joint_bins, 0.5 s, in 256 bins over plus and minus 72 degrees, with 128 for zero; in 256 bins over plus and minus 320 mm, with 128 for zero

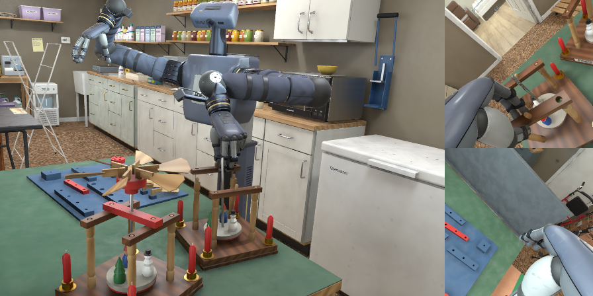R joints 114 56 -69 115 87 -102 57, 461 -228 412, 0 0 -100, 100 0 0, 96, tips 15 -12 123, 21 106 124, 4 106 125, -13 107 122, -28 104 102. L joints 93 69 -90 104 55 -101 100, 524 456 186, 0 0 -100, -36 -93 0, 13, tips 15 -31 124, 24 -59 125, 6 -60 125, -10 -43 56, -22 -42 51. Torso joints 700. Base. Camera 1237 1057 466, -74 -63 -24, -66 75 5

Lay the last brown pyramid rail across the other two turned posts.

128 128 128 128 128 128 128 255 128 128 128 128 128 128 128 128 128 128 128 128 128 128 128 126 128 128 127 127 129 132 0 128 128 128 128 128 128 128 128 128 128 128 128 128 128 128 128 128 128 128
